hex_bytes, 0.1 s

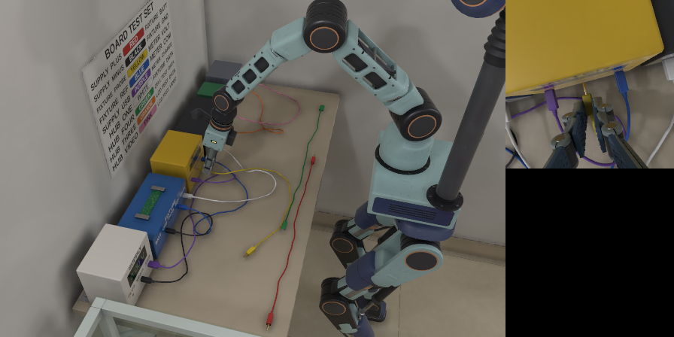R -137 1012 1093, -25 96 7, 25 0 97, 11. Base. Camera 1074, 0 68 73, 100 0 0

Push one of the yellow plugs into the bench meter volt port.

8237F880A800800800FFA800800800
